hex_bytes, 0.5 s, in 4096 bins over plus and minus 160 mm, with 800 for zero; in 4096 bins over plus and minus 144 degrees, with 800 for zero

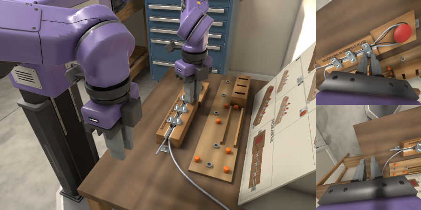R -85 329 307, 0 100 0, 43 0 90, 18. L 82 411 582, 0 100 1, 85 0 53, 12. Base. Camera 472, -3 60 80, 100 5 0

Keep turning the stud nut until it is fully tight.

800800800800800800CFF8078137F88037FD76BB62800800800
